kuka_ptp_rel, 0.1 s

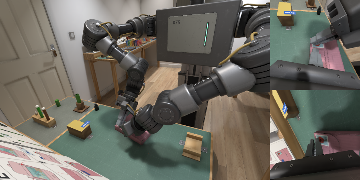R joints 93 9 -131 121 -73 -54 120, 509 -163 843, 65 -4 -76, -76 3 -65, 6. L joints 83 4 -121 75 -13 23 -110, 513 -123 840, -17 -73 -66, -97 23 0, 0. Torso joints 730. Camera 839 213 1265, -69 -56 -46, -59 80 -8

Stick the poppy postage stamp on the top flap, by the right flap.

R: PTP_REL {A1 0.20, A2 0.12, A3 0.02, A4 0.27, A5 -0.12, A6 0.06, A7 0.14}
R: GRIP(8.5)
